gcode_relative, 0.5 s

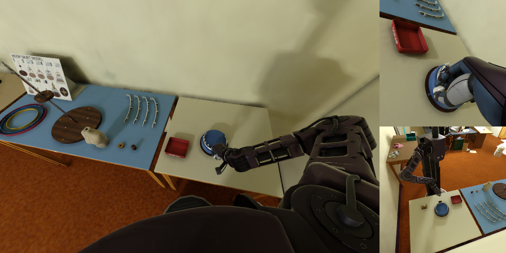R 336 -182 131, 0 0 -100, 97 24 0, 7, tips 12 30 104, 20 48 105, 5 50 106, -8 36 48, -18 35 43. Base. Head -10 56. Camera 120 -15 754, 55 -9 -83, -17 -99 0

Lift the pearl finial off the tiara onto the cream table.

G91 G1 X-12.9 Y4.9 Z-63.4 A0.1 B0.3 C-19.7 S0.0
